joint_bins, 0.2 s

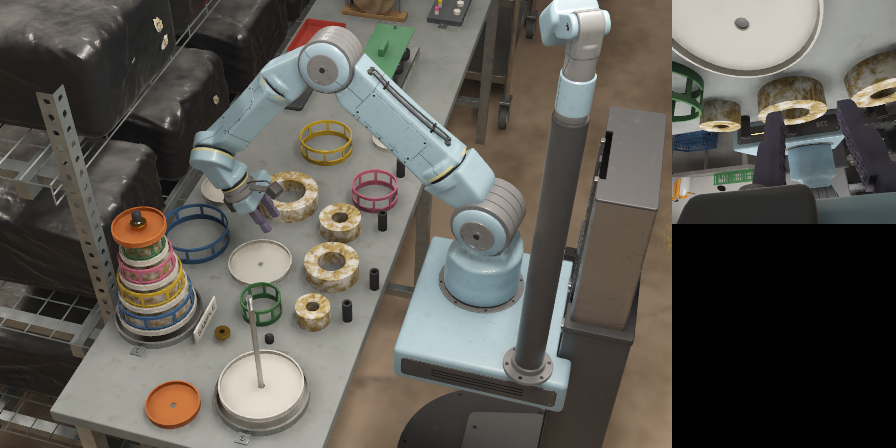R joints 10 45 15 97 -33 83 -14, 508 4 97, -50 0 -87, 0 -100 0, 38. Torso joints 514. Base. Camera -85 1289 1382, 24 -70 -68, -95 -30 -3

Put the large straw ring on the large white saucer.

137 139 121 107 115 151 104 135 128 128 128 128
